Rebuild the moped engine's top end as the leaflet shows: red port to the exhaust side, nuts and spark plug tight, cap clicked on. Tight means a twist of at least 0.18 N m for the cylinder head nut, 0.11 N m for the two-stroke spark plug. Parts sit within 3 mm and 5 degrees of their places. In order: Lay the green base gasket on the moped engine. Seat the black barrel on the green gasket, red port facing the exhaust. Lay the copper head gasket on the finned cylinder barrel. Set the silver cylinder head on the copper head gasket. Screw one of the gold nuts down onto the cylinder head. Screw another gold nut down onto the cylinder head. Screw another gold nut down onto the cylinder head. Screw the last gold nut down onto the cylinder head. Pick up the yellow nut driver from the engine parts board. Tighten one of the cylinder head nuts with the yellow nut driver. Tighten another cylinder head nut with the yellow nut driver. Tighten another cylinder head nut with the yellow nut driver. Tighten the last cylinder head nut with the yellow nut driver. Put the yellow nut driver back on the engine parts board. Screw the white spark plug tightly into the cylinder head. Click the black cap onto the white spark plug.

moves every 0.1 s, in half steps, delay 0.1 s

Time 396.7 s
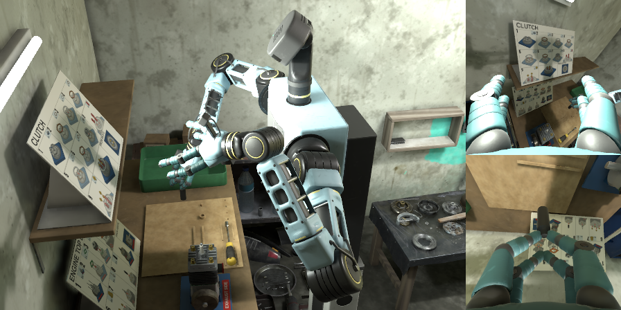C533 R444750585453587486529500404004t519491630i519511631m481505631r481496631e485681665 L465653490418533547541477588111t519566631i519434631m481434631r481566631e545692428

R525450349498444500500
R531454350498446500500e414486405
R539456351498448500500e419484399
R547460352500452500500
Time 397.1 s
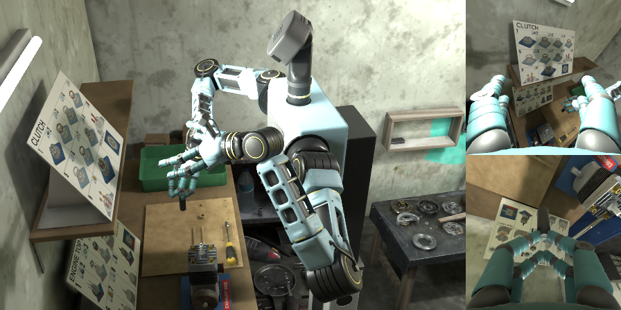C533 R447743563459587473554500416004t519491630i519511630m481505631r481496631e474681655 L465653490418533547541477588111t519566631i519434631m481434631r481566631e545692428

R555466353500454500500
R562472356498458500500
R568486369498464500500
R569500389498472500500
